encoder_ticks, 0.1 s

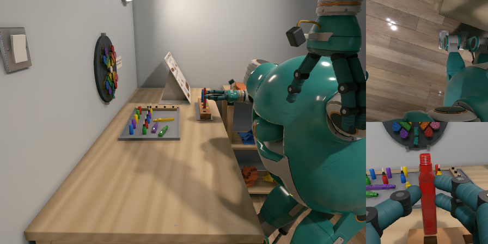R joints -54 3 48 137 -7 28 156, 162 -515 116, 97 -26 0, -26 -97 -1, 11, tips 0 -14 145, 12 15 146, -12 15 146. L joints 170 106 -82 131 -35 115 -17, 242 285 309, 0 0 -100, 0 -100 0, 126, tips 0 75 145, 12 -74 147, -12 -74 147. Torso joints 362. Base. Camera 580 645 441, -23 -91 -35, -97 25 0
1438,2079,2591,3608,1964,2372,3827,11,0,-14,145,12,15,146,-12,15,146,3980,3249,1113,3536,1653,3362,1852,126,0,75,145,12,-74,147,-12,-74,147,362,0,0,2048

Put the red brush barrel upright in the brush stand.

1450,2071,2582,3599,1960,2381,3817,0,0,0,139,12,1,140,-12,2,141,3980,3249,1113,3536,1653,3362,1852,126,0,75,145,12,-74,147,-12,-74,147,362,0,0,2048
